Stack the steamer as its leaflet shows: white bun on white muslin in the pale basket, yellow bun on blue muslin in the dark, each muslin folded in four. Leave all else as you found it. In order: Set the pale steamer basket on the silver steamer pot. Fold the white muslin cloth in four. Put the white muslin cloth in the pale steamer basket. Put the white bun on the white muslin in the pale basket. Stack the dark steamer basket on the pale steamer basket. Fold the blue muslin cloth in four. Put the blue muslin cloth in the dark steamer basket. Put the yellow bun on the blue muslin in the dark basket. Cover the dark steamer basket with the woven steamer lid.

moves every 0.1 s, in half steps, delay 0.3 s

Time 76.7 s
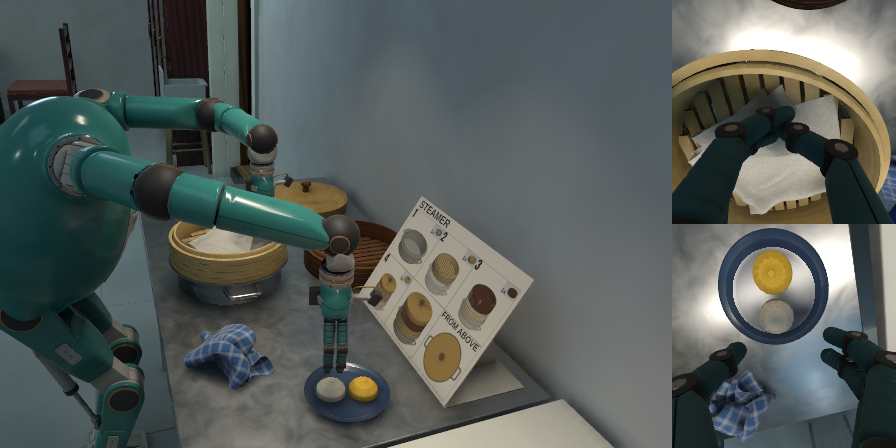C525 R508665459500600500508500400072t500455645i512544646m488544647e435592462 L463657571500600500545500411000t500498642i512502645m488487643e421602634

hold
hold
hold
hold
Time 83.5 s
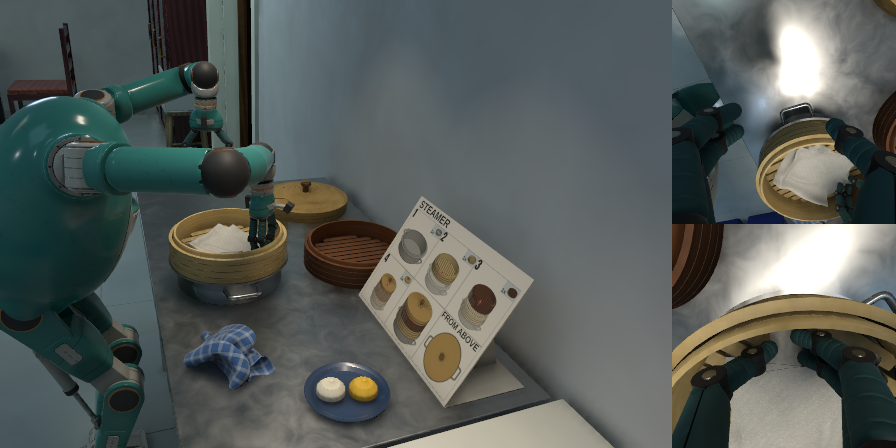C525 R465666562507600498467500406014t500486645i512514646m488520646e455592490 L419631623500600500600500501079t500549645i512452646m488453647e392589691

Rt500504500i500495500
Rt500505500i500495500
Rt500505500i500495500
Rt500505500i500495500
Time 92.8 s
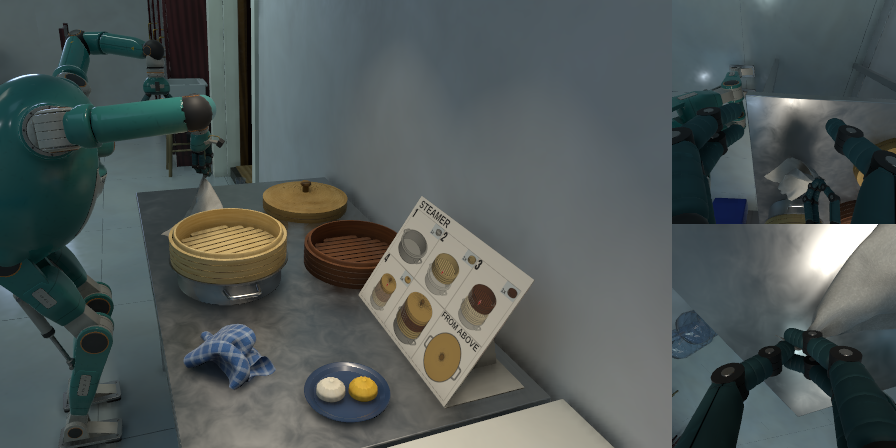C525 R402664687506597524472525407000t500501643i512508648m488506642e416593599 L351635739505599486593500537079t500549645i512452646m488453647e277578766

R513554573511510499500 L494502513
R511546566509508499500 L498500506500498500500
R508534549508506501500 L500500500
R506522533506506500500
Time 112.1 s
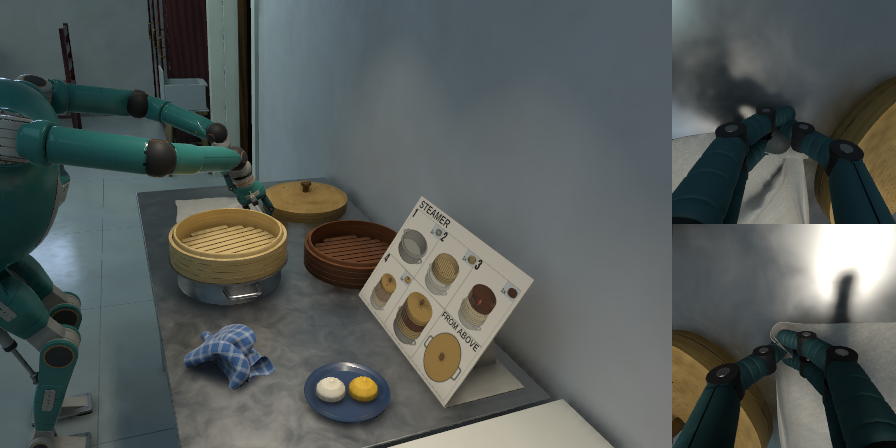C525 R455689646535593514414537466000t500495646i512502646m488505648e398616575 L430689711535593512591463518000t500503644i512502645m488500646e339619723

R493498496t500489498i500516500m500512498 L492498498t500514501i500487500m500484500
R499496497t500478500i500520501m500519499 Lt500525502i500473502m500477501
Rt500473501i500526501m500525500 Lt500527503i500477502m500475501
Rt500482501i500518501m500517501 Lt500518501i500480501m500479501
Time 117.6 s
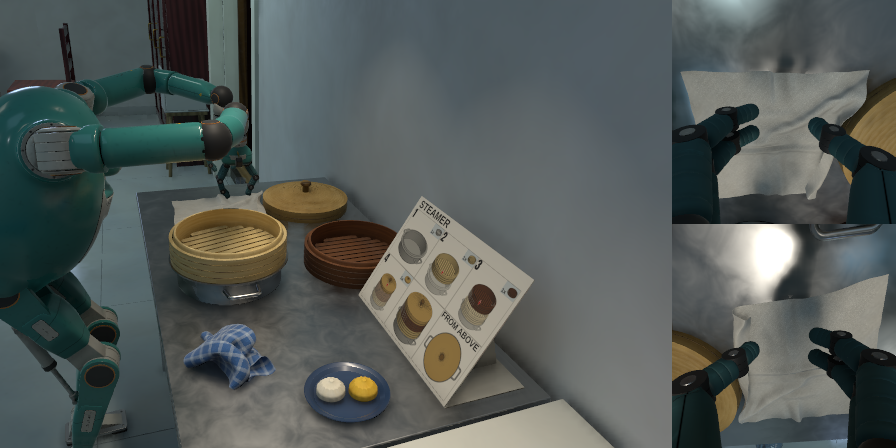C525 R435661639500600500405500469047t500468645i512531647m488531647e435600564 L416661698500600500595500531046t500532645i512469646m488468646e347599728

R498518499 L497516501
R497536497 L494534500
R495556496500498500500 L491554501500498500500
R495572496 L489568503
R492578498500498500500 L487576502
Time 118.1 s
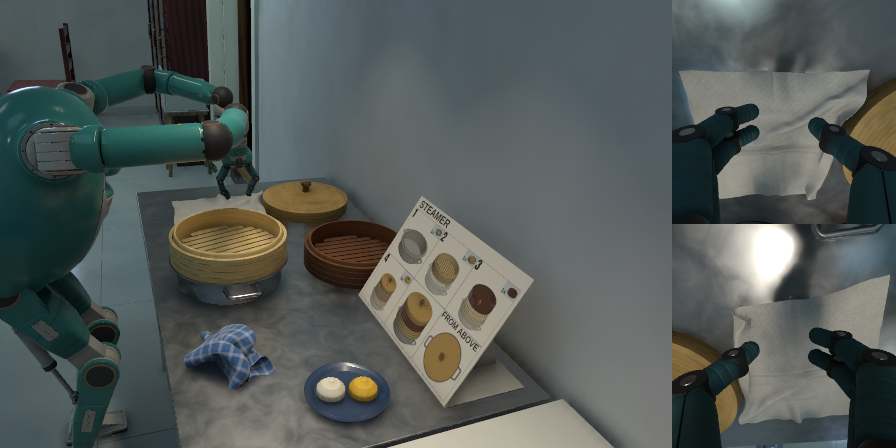C525 R435663639500600500405500469047t500468645i512531647m488531647e435601564 L415663698500600500595500531046t500532645i512469646m488468646e347600728

R493578496 L487574502500498500500
R495568496 L489564503
R497556497 L491554501
R498540499 L496540501
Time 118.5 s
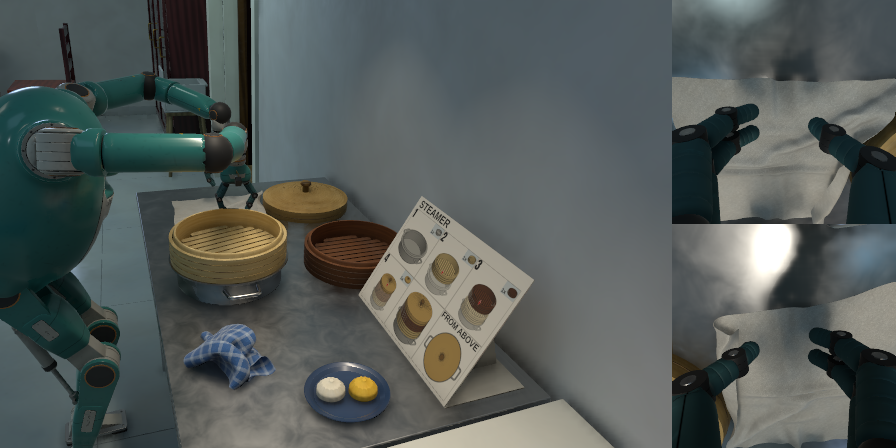C525 R434677638500600500405500468047t500468645i512531647m488531647e435608564 L413677698500600500595500532046t500532645i512469646m488468646e346606729

R498528499500498500500 L500528500
R500514500 L500514500
hold
L500508500498500499500
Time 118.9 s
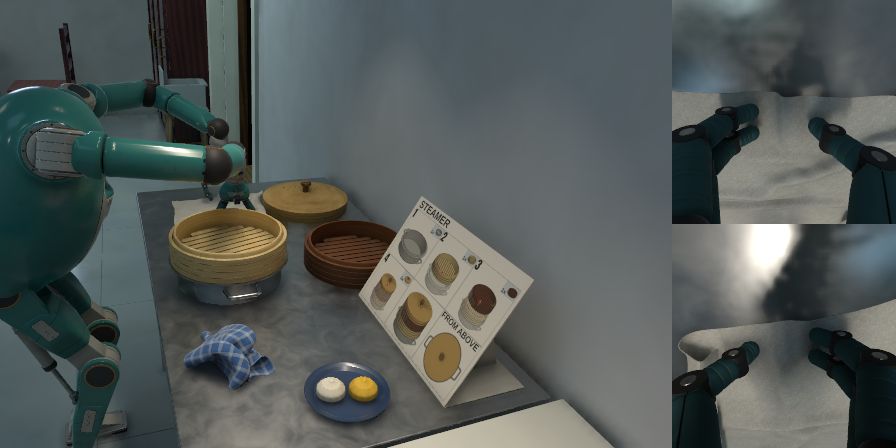C525 R433690638500600500405500468047t500468645i512531647m488531647e434616565 L411689699499600500594500533046t500532645i512469646m488468646e346611729

Li500500501m500500501
L500506500500500500500
Rt500504501i500497501m500497501 Lt500496501i500503501m500503501
Rt500505500i500496500m500496500 Li500504500m500505500
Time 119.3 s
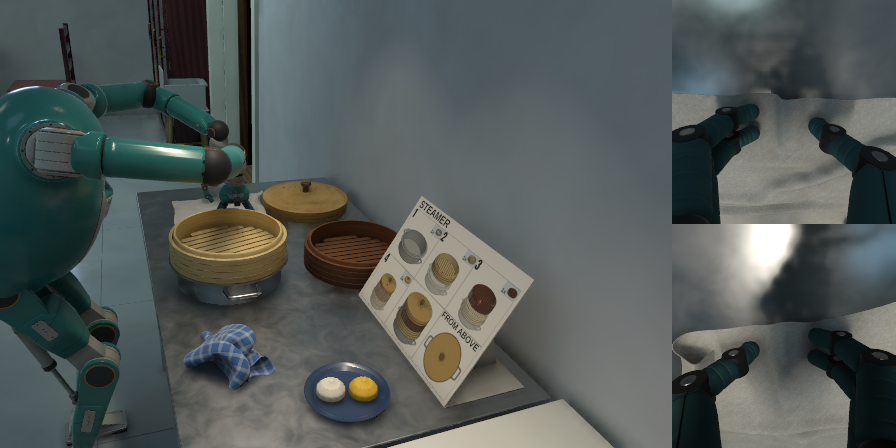C525 R433691638499600500406499467046t500468645i512531646m488530646e434616565 L412690699500600500594500533046t500532645i512469646m488469646e346612729

Rt500505500m500496500 Lt500495500i500505500
Rt500506499i500496500m500495500 L499508502t500494500i500505500m500505500
Rt500505500i500496501 Lt500494500i500504500m500505500
Rt500505500m500496501 Lt500495500i500504500
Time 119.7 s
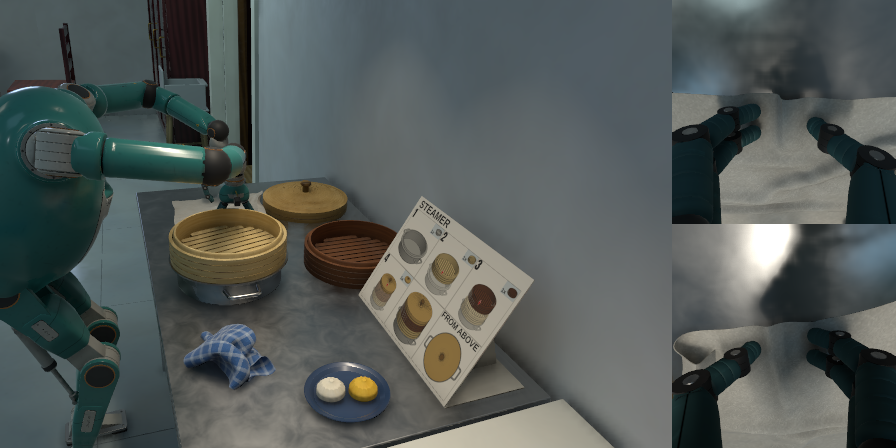C525 R433691638499600500406499467042t500470646i512529646m488529646e434616565 L412690699500600500594500533042t500530646i512471646m488471647e346612729

Rt500504500i500497501m500496501 Lt500495500i500504500m500504500
Rt500505500i500496500m500496500 Lt500495500i500504500m500504500
Rt500505500i500496500m500496500 Lt500495500i500504500m500504500
Rt500505500i500496500m500496500 Lt500496500i500504500m500504500
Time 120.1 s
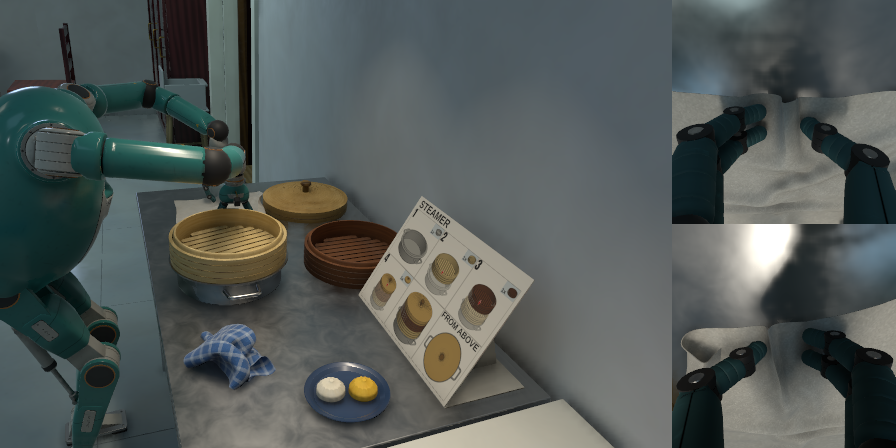C525 R433691638499600500406500467032t500475645i512525646m488524646e434616565 L412690699501600500594499533030t500524645i512476646m488477646e346612729

Rt500505500i500497501m500496501 Lt500496501i500503501m500504501
Rt500505500i500497501m500497501 Lt500496501i500503501m500504501
Rt500505500i500497501m500496501 Lt500496501i500503501m500504501
Rt500505500i500496500m500496500 Lt500495500i500504500m500505500
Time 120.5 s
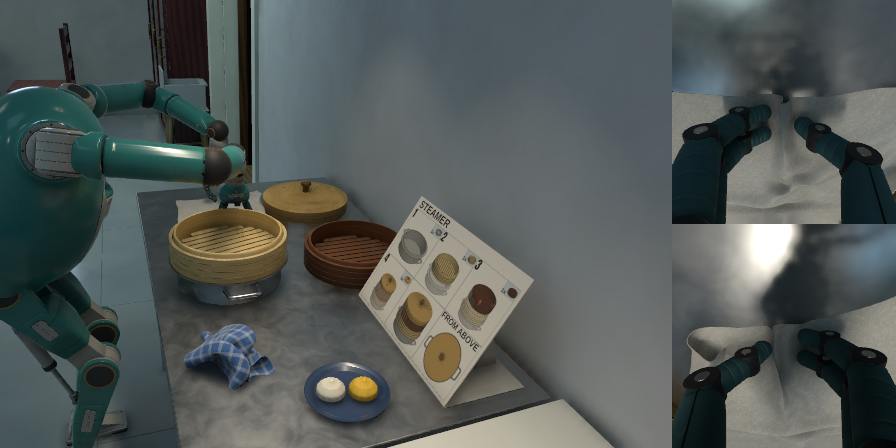C525 R433691638500600500406500467023t500480645i512520646m488519646e434616565 L412690699501600500594499533020t500518645i512481646m488481646e346612729

Rt500505500i500496500m500496500 Lt500495500i500505500m500505500
Rt500505500i500496500m500496500 Lt500495500i500505500m500505500
Rt500505500i500497501m500496501 Lt500496500i500504500m500505500
Rt500505500i500497501m500496501 Lt500496500i500504500m500504500
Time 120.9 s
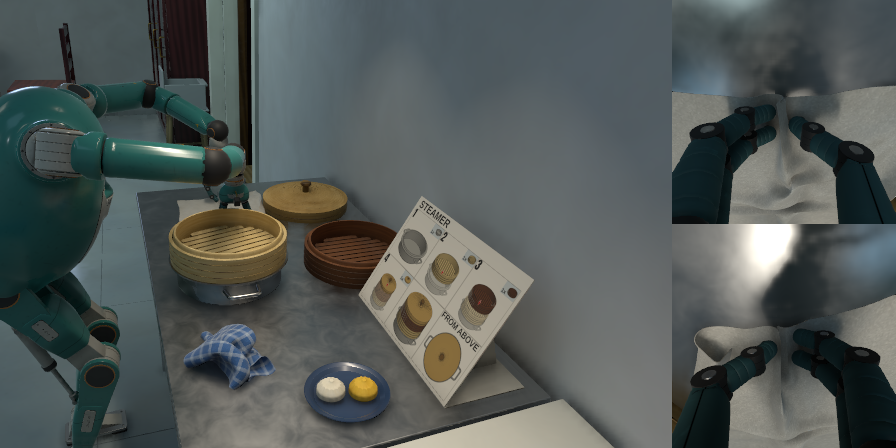C525 R433691638500600500406500467012t500486645i512516646m488514646e434616565 L412690699501600500594499533010t500512646i512485646m488486647e346612729

Rt500505500i500497501m500496501 Lt500496500i500504500m500504500
Rt500505500i500496500m500496500 Lt500496500i500504500m500504500
Rt500505500i500496500m500495500 Lt500501500i500504500m500505500
Rt500504500i500495500m500495500 Li500505500m500505500
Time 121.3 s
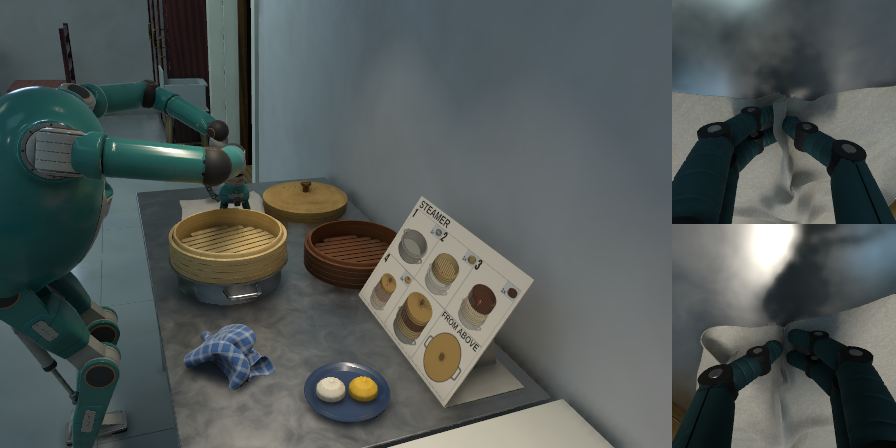C525 R433691638500600500406500467002t500491645i512511646m488509646e434616565 L412690699501600500594500533000t500507645i512490646m488492646e346612729

Rt500501499i500494500m500499500 Li500506500m500506500
Ri500493499m500499499 Li500506500m500506500
Rt500508497i500495498m500494498 Li500506500m500501500
Rt500519491i500489494m500486494 Lt500488495i500508496m500508496
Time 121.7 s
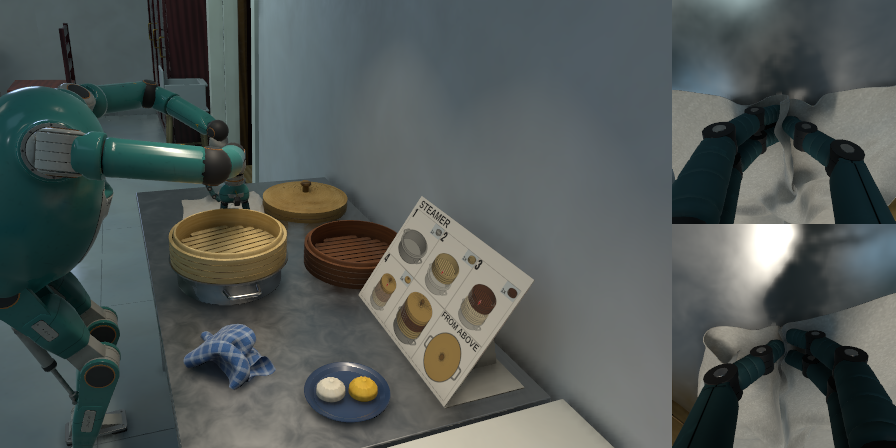C525 R433690638500600500406500467000t500492647i512510647m488507648e434616565 L411690699500600500594500533000t500508646i512493647m488494647e346612729

Rt500528484i500482490m500479489 Lt500478488i500515491m500516491
Rt500530482i500479489m500477488 Lt500471482i500520487m500522487
Ri500479489 Lt500472483i500520488m500521488
hold
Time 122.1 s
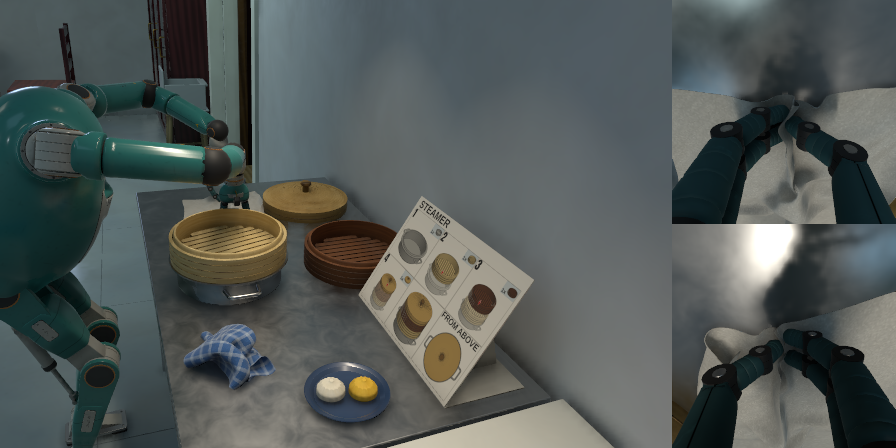C525 R433690638500600500406500467000t500491646i512507647m488507647e434616565 L411690699500600500594500533000t500510646i512497647m488497647e346612729

hold
R499490496 L499488502
R500468494500502500500 L503466503
R503436497500504500500 L510436503500502500500e499464502
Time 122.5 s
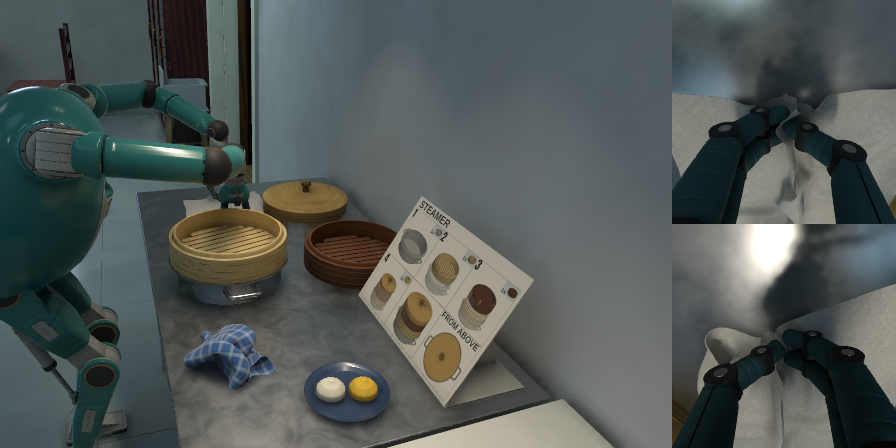C525 R433691638500600500406500467000t500493646i512507646m488506647e434616565 L412690699501600500594499533000t500507645i512497646m488498646e346612729

R504416495500504500500 L510420503500504500500
R504404493500506500500 L515410505500506500500
R509402492499508502500 L523406505499508502500
R516410488499510502500 L539412504499512502500
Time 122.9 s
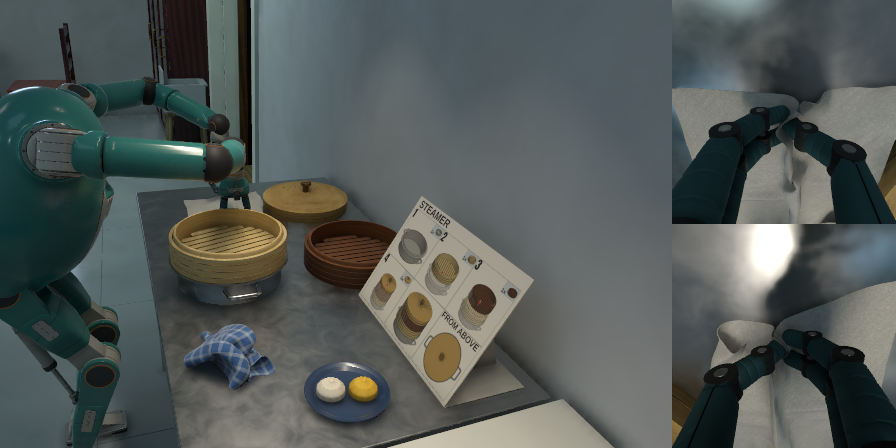C525 R433683637500600500405500468000t500493646i512507646m488506647e435612563 L413682699500600500595500533000t500507645i512497646m488498646e346608729

R526420485500514500500 L556424503500514500500
R535436484500518500500 L575438503500518500500
R539450483499520502500 L585450502502520501500
R539460483499520502500 L585460502502518501500
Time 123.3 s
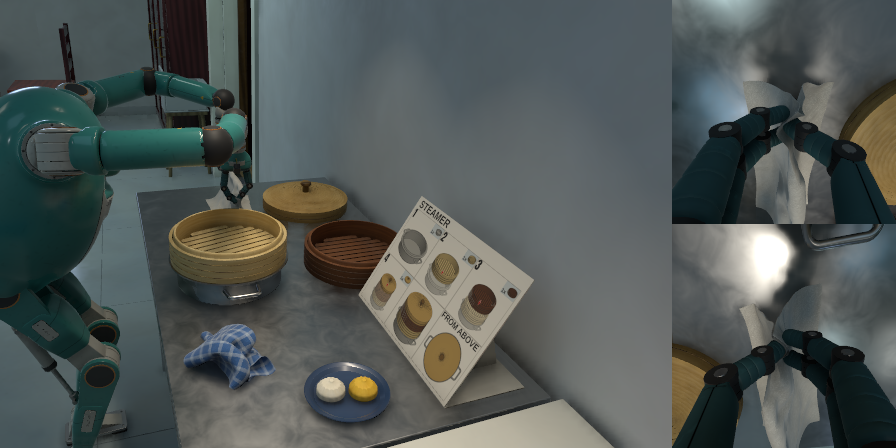C525 R436662635500600500404500474000t500493646i512507646m488506647e436601560 L418662700500600500597500526000t500507645i512497646m488498646e348600728

R536466484500518500500 L577468501500518500500
R529476488498514499500 L558478502500514500500
R519486491498510499500 L539486502503508499500
R508494496 L518494502503504499500
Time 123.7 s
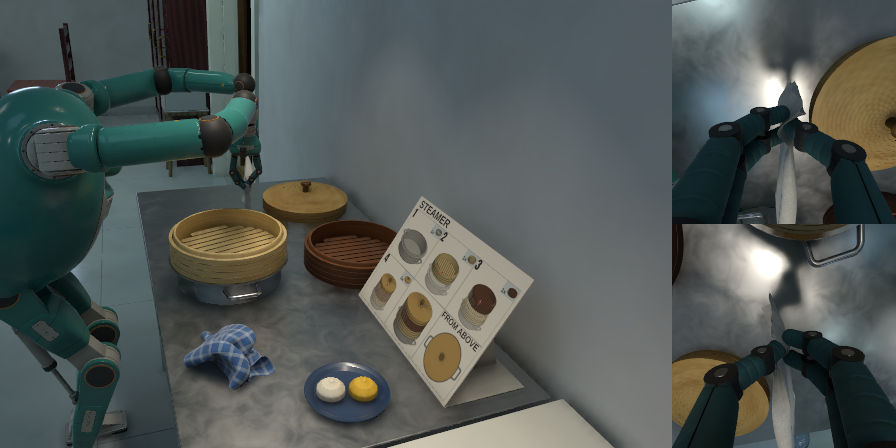C525 R444650632500600501401500488000t500494646i512507646m488506647e436595557 L435650701500600500599500513000t500507645i512497646m488498646e363598719

L506498502
hold
L499502504
R501502498
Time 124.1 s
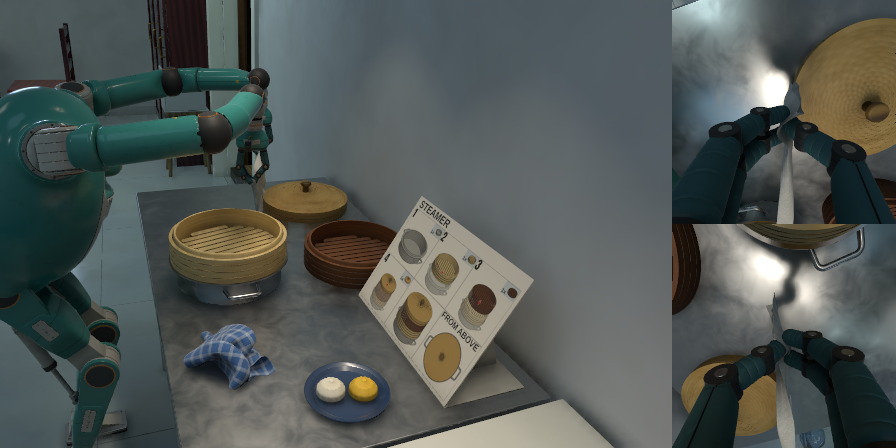C525 R448646630500600500400500495000t500494646i512507646m488506647e436593556 L445646700500600500600500505000t500507645i512497646m488498646e371596712

hold
R501502498500500500500
R497504497 L495504503
R482514496 L480514502
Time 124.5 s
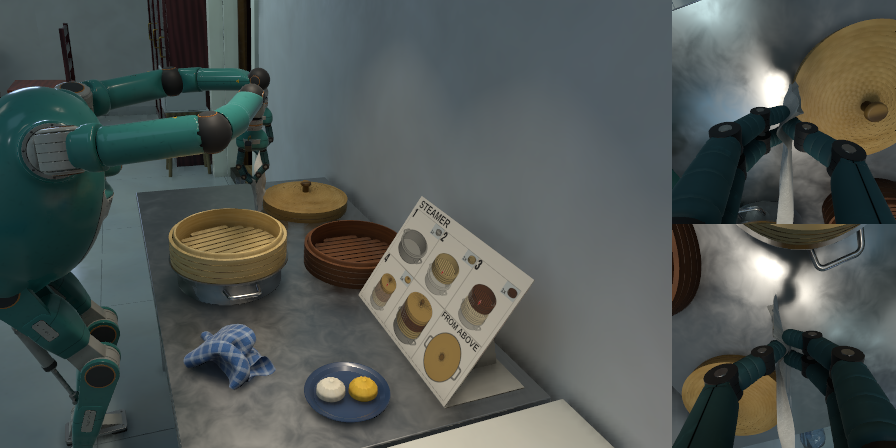C525 R448646630500600500400500495000t500494646i512507646m488506647e436593556 L445646701500600500600500504000t500507645i512497646m488498646e371596712

R465526497e501504490 L462526501
R444540497 L441538500
R425550497 L427548500
R417558497 L416556499
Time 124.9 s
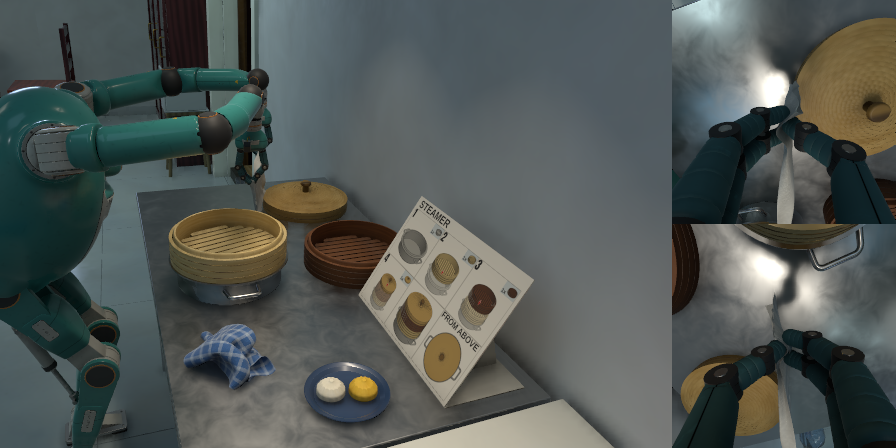C525 R447647630500600500400500496000t500494646i512507646m488506647e436593556 L443647700500600500600500504000t500507645i512497646m488498646e370597714

R417558497 L415558498e427508544
R416560494 L415558498
R413558496 L413556498
R413558496 L413556496
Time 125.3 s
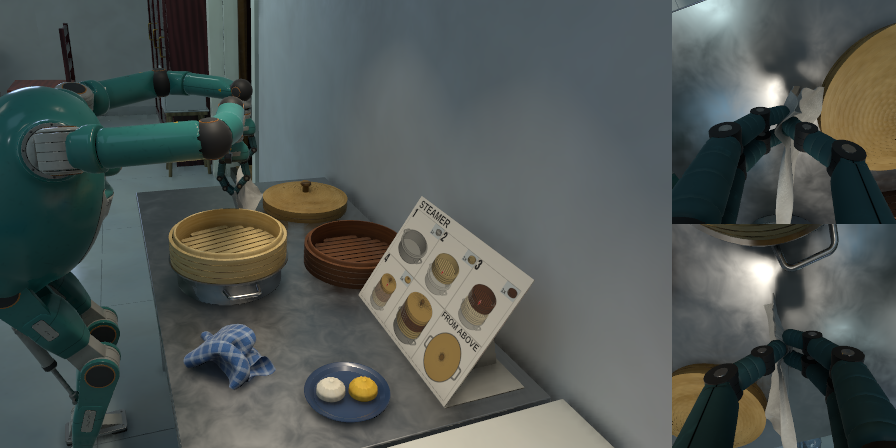C525 R432657629501600500400501496000t500494646i512507646m488506647e436596554 L429657700500600501600500505000t500507645i512497646m488498646e358600723

R415558496 L413556496
R416558494 L413556496
R415558496 L413556496497500501500
R417554497 L415554496
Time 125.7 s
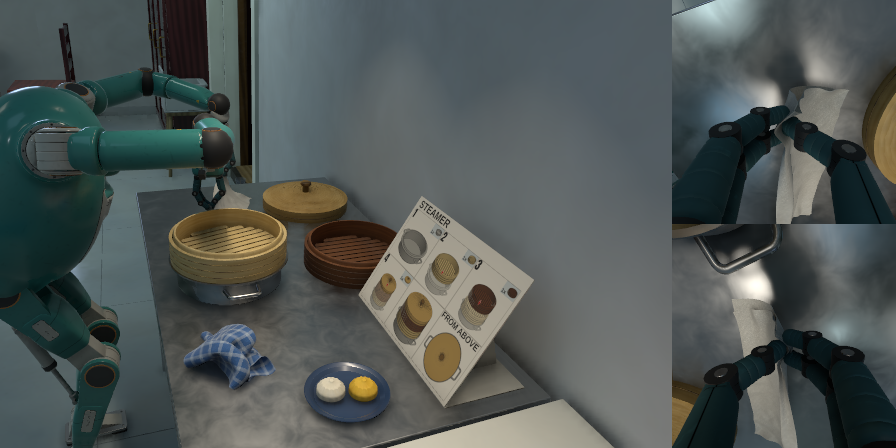C525 R414669628501600500400501496000t500494646i512507646m488506647e436603557 L411669699500600501600500505000t500507645i512497646m488498646e343602730

R425550497e489532536 L422550496
R442540496 L440538496
R461526496 L459526497
R482512498 L479514500
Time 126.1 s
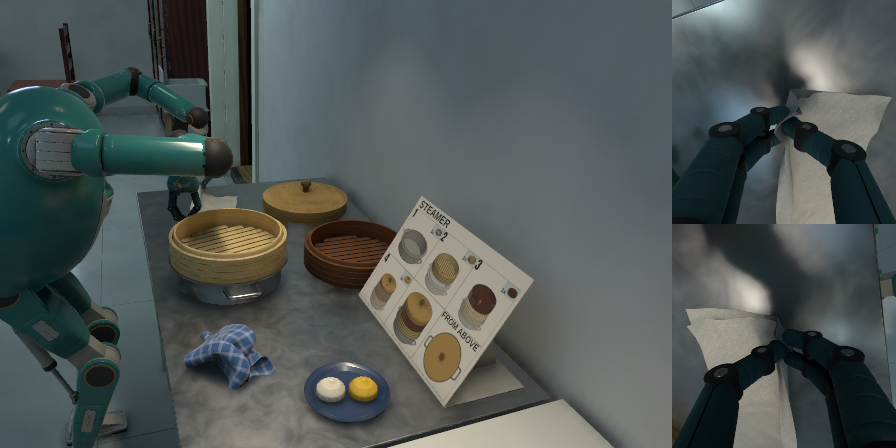C525 R398680628500600500400500496000t500494646i512507646m488506647e434611565 L395680698500600500600500505000t500507645i512497646m488498646e330603734

R494504500
L500500500
hold
Rt500527483i500480490 Lt500474484i500519489
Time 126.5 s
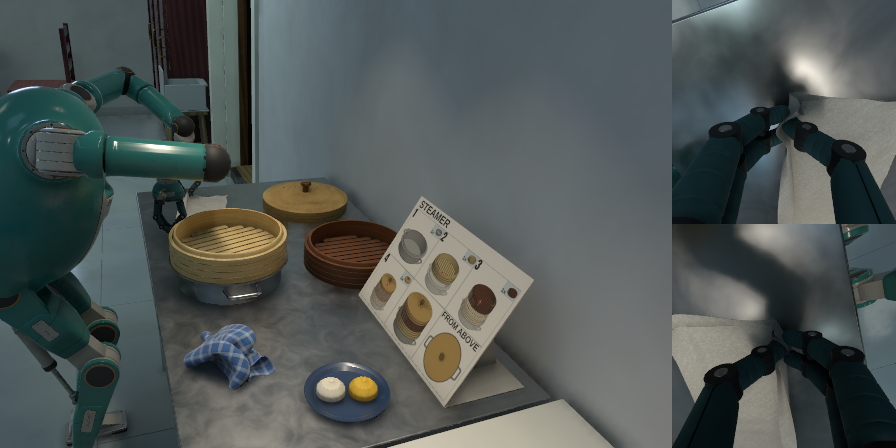C525 R387687627500600500400500496000t500494646i512507646m488506647e433616569 L383688698500600500600500505000t500507645i512497646m488498646e324603735

Rt500517489i500489494m500487493 Lt500484491i500509494m500510494
Rt500496497i500506499m500506498 Lt500504498i500491499m500491499
Rt500481500i500518501m500519500 Lt500519500i500480500m500478500
Rt500478500i500521501m500521500 Lt500523501i500476501m500477500
Rt500482501 Lt500518502m500481501
Rt500493500i500507500m500507500 Lt500507501i500492501m500492501
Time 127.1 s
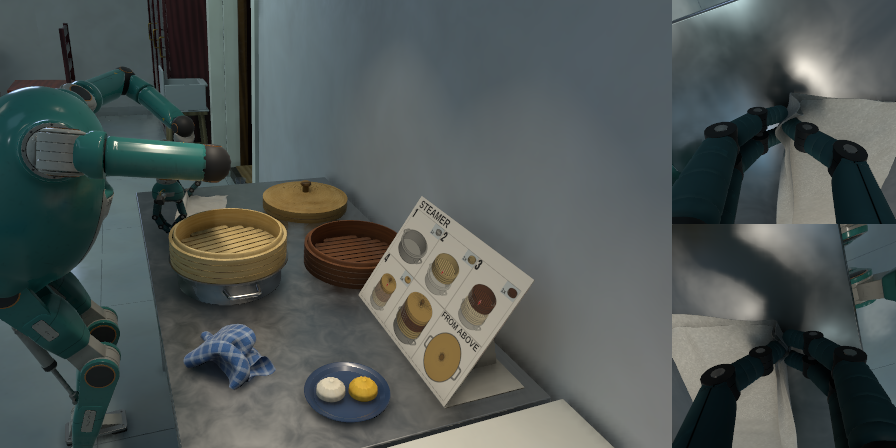C525 R386688627500600500400500496000t500492644i512508645m488508645e432616570 L383688698500600500600500505000t500508644i512494645m488494645e324603735

hold
hold
hold
R500480500t500498500i500503500m500502500 L500480500t500501500i500499500m500499500
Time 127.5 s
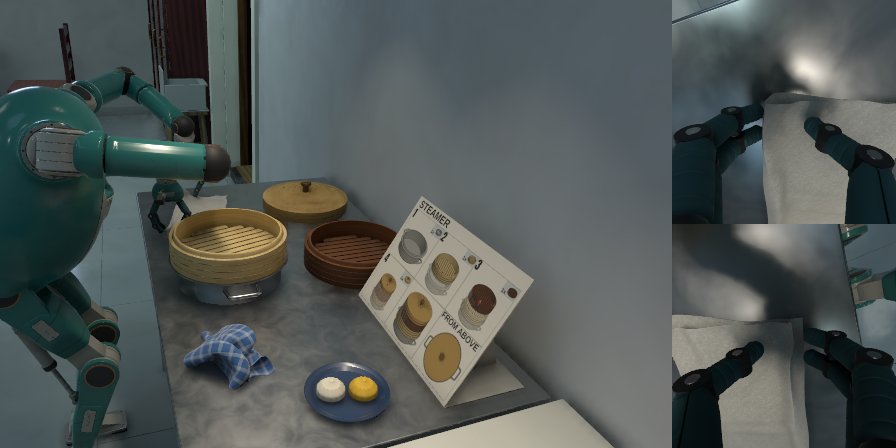C525 R386688627500600500400500496038t500472645i512527646m488527646e432616569 L383688698500600500600500505038t500528646i512473647m488473647e324603735

R501458503500496500500 L501458498500498500500t500502500i500498500m500498500
R510442514500482500500i500502500 L502444486500482500500e499470497
R523438528500464500500 L503438471500464500500i500498500
R541446551500440500500 L507446452500440500500
R553462565500420500500 L508464435499418502500
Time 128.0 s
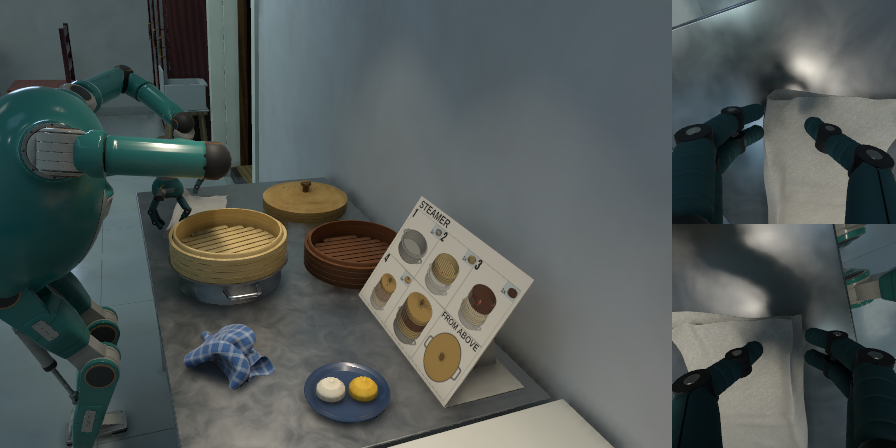C525 R387683627500600500400500494040t500471645i512528647m488528646e433613569 L383683698500600500600500505039t500529646i512473647m488473647e323601735

R559466573500410500500 L512468430500410500500
R560466576500408500500 L512466430500408500500e559504487
R558466575501408498500 L510466430500408500500e561500486
R557468571501408498500 L509468432500410500500e562500482
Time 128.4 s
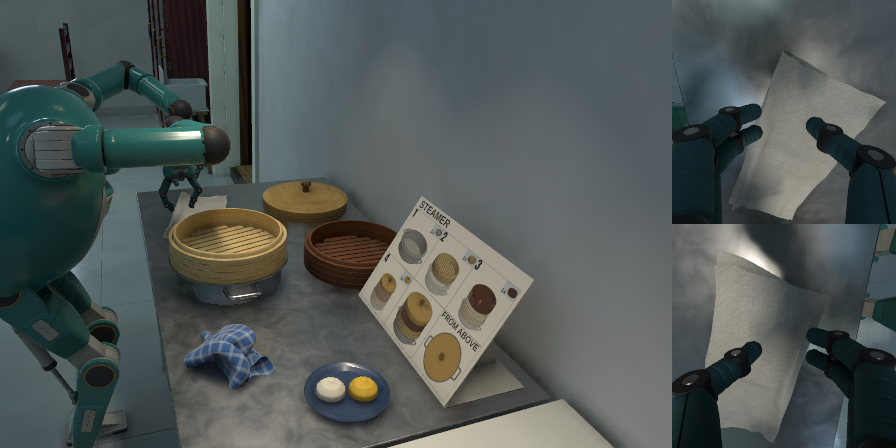C525 R395672637500600500412500453042t500470645i512529647m488529646e432604573 L384672688500600500588500547042t500530646i512471647m488471647e327598734

R551468564501418498500 L509470438500418500500e559500481
R544474554501430498500 L507476445497430501500e550498480
R532484539503448499500 L504484459497448501500
R521488526503466499500 L503488476500466500500
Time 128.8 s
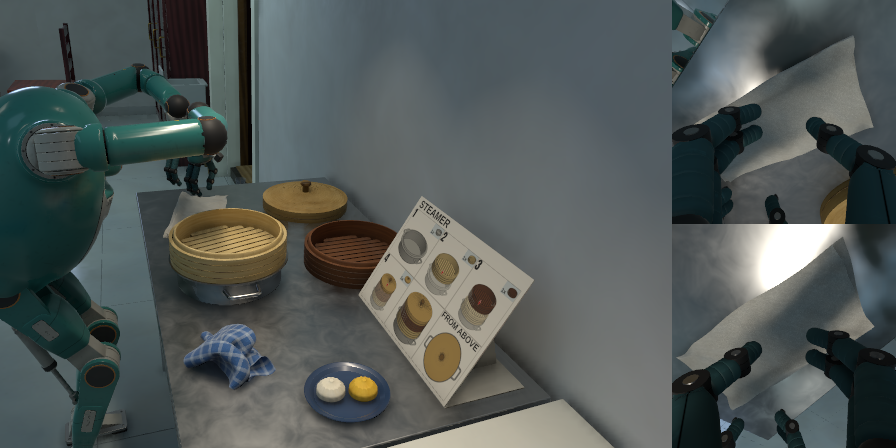C525 R408664654500600500462499407042t500470645i512529647m488529646e428601582 L386664672500600501538499593042t500530646i512471647m488471647e341599731

R510492514501482498500 L502492488500482500500
hold
hold
hold
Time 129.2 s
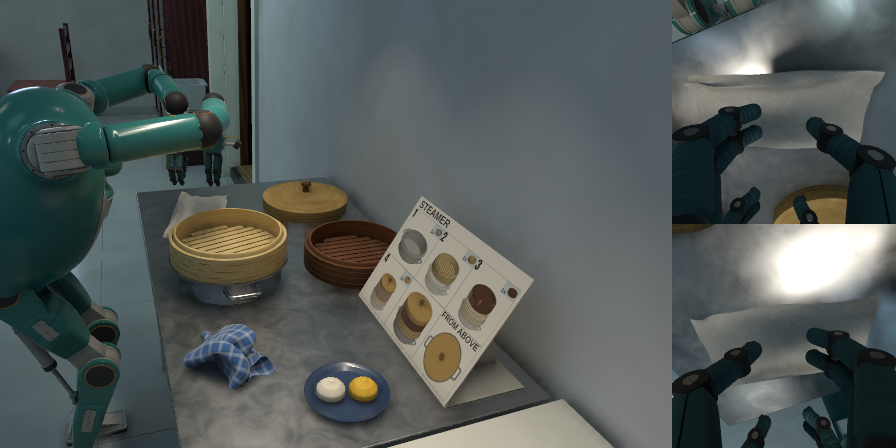C525 R415660663500600500502500400042t500470645i512529647m488529646e424600589 L388660663500600500498500600042t500530646i512471647m488471647e350598727

R499518502 L498518499
R497538503 L496538501
R493560502500498500500 L493558502
R492574504 L493570502
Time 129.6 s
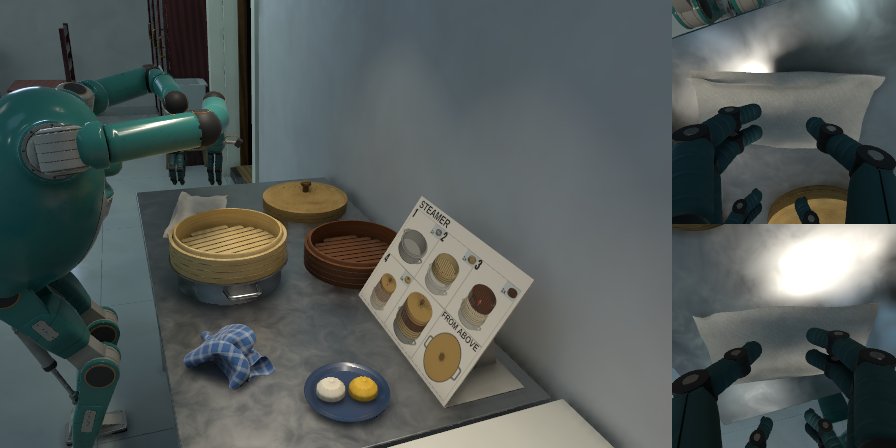C525 R415660664500600500505500400042t500470645i512529647m488529646e424600589 L388660663500600500495500600042t500530646i512471647m488471647e350598727

R492582504500498500500 L491578501
R492580504500496500500 L491578501
R493570502 L493568502e498534499
R496556501 L496554501e499524497
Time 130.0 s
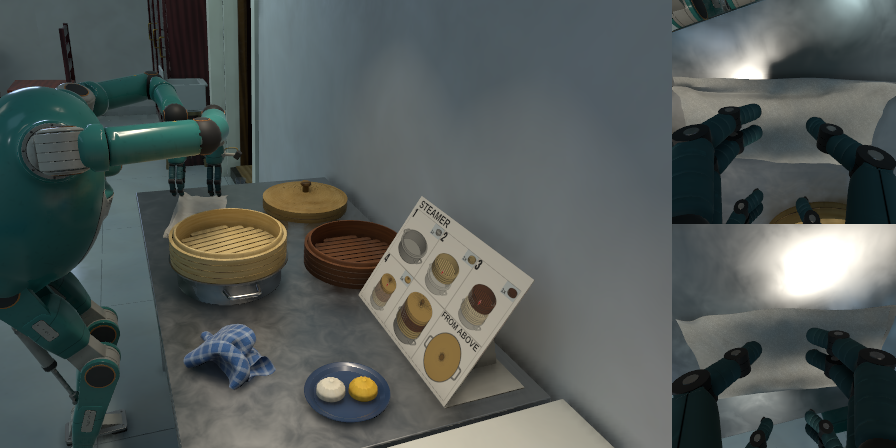C525 R414672665500600500505500400042t500470645i512529647m488529646e423606590 L387672663500600500495500600042t500530646i512471647m488471647e350605728

R497542501 L496540499
R498530499 L498530499
R498516499 L499516502
Lm500499500
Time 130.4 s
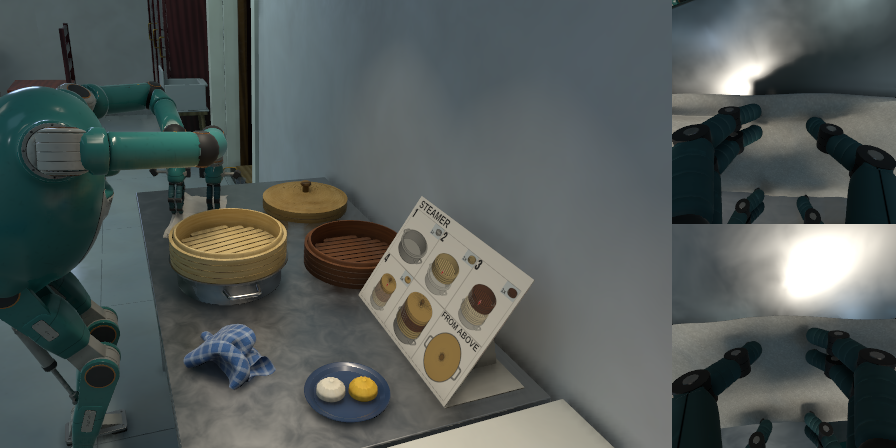C525 R413687665500600500507500400042t500470645i512529647m488529646e421615592 L385687663500600500495500600042t500530646i512471647m488471647e350613727

Rm500501501
hold
Rt500503501i500497501m500497501 Lt500496500i500504500m500504500
Rt500504500i500496500m500496500 Lt500495500i500505500
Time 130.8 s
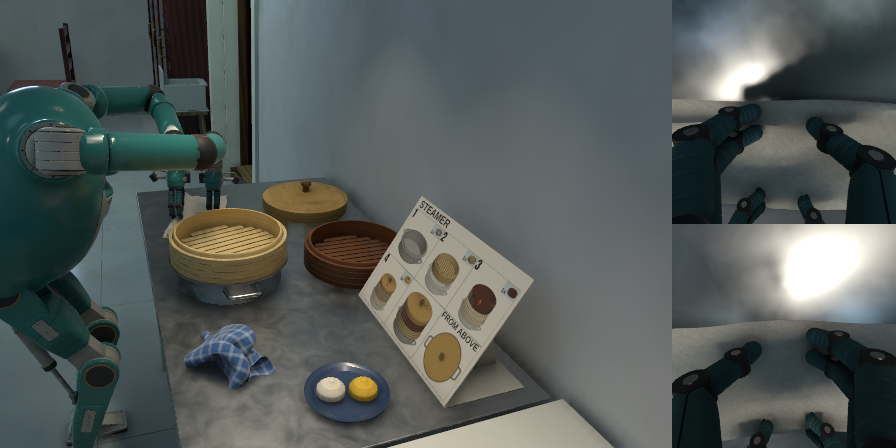C525 R412691665500600500507500400042t500470645i512529646m488528646e420617592 L385690663500600500495500600041t500530646i512471647m488471646e349615727

Rt500505500i500496500m500495500 Lt500495500i500505500m500505500
Rt500505500i500495500m500495500 Lt500495500i500505500m500504500
Rt500505500m500496500 Lt500495500i500505500m500504500
Rt500504500i500496500m500496500 Lt500495500i500505500m500504500
Rt500505500i500496500m500496500 Lt500495500i500504500m500504500
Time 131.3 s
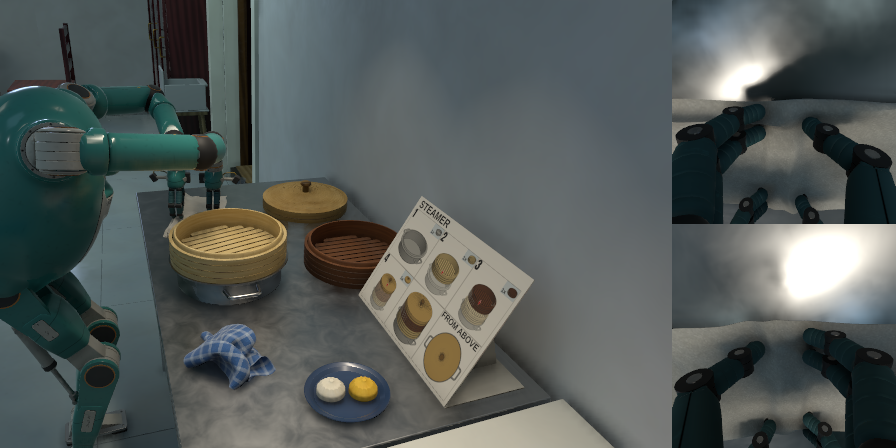C525 R412690665500600500507500400035t500473645i512526646m488525646e420617592 L385690663500600500495500600034t500526645i512474647m488475646e349615727

Rt500504500m500496500 Lt500496500i500504500m500504500
Rt500504500i500496500m500496500 Lt500496500i500504500m500504500
Rt500504501i500497501m500496501 Lt500496501i500504501m500504501
Rt500504501i500497501m500496501 Lt500496501i500504501
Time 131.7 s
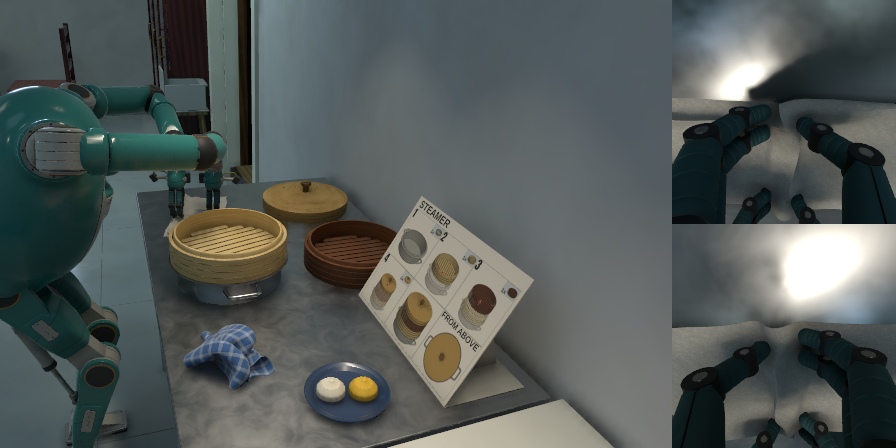C525 R412691665500600500507500400024t500479645i512521646m488520646e420617592 L385690663500600500495500600022t500519645i512480646m488480646e349615727

Rt500504500i500496500m500496500 Lt500496500i500504500m500504500
Rt500506500i500495500m500495500 Lt500495500i500505500m500505500
Rt500506500i500495500m500494500 Lt500495500i500505500m500505500
Ri500495500 Li500505500m500504500
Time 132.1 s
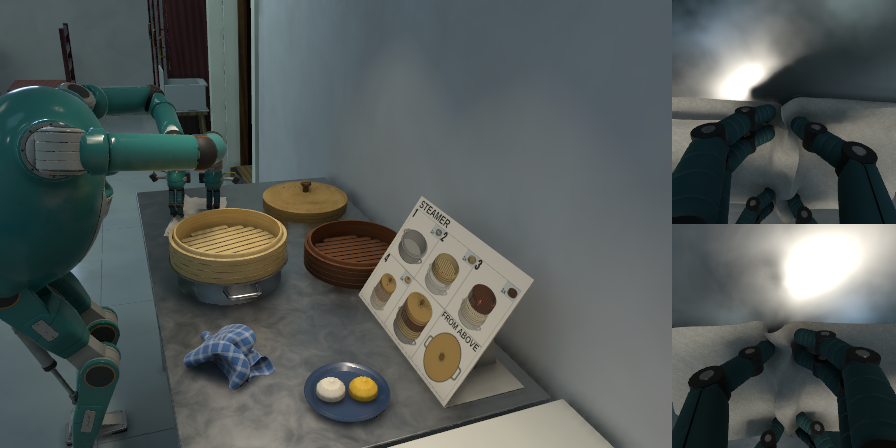C525 R412690665500600500507500400017t500483646i512517647m488517647e420617592 L385690663500600500495500600013t500515645i512485647m488484647e349615727

Rt500506500i500495500m500494500 Lt500495500i500505500m500505500
Rt500506500i500495500m500494500 Lt500495500i500506500m500505500
Rt500501499i500495500m500494499 Lt500500499i500506500m500505500
Ri500495500m500493499 Lt500501500i500502500m500506500
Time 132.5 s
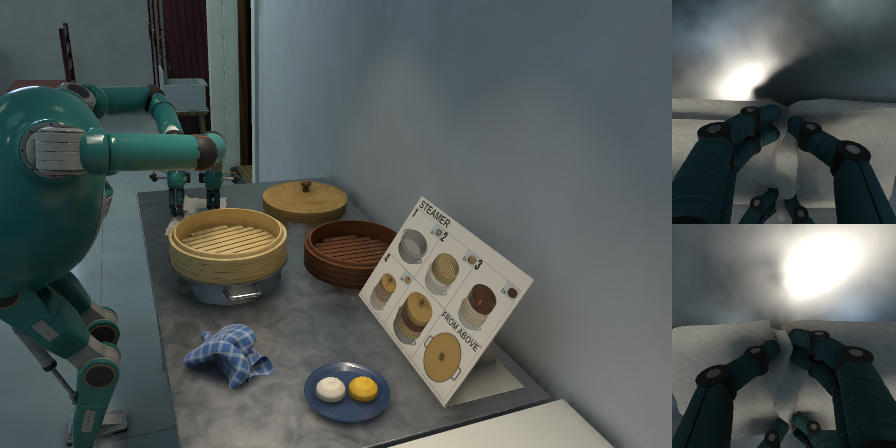C525 R412690665500600501507500400008t500488646i512513647m488513647e420617592 L385690663500600500495500600005t500511645i512489647m488489647e349615727

Ri500494499 Li500501499m500507499
Ri500495500m500494500 Lm500507499
Ri500495500m500495500 Lt500494498i500505498m500505498
Ri500495500m500497500 Lt500484492i500513494m500512494
